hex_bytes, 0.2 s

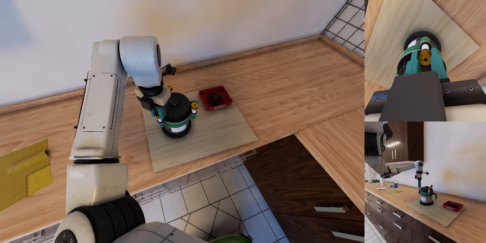R -85 404 279, 0 100 0, -90 0 43, 23. Base. Head -14 59. Camera 600, 0 86 52, 100 0 0

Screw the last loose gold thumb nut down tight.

7FF8007FF802804BE8FF8800800800800800
